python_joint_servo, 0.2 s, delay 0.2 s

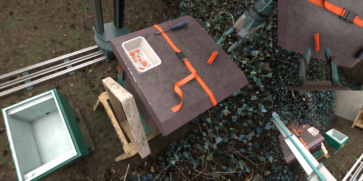R joints -7 102 246 232 0 -102 74, 962 109 1044, 0 0 -100, -92 -40 0, 44. Torso joints 593. Base. Camera 1109 -493 1454, -29 30 -91, 48 87 13
arm.servo_j([-0.120, 1.773, 0.246, 0.232, -0.004, -1.776, 1.283])
arm.gripper.move(0.044)
torso.move(0.593)
base.move(0.000, 0.000, 0.000)

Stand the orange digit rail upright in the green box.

arm.servo_j([-0.131, 1.770, 0.251, 0.237, -0.002, -1.770, 1.294])
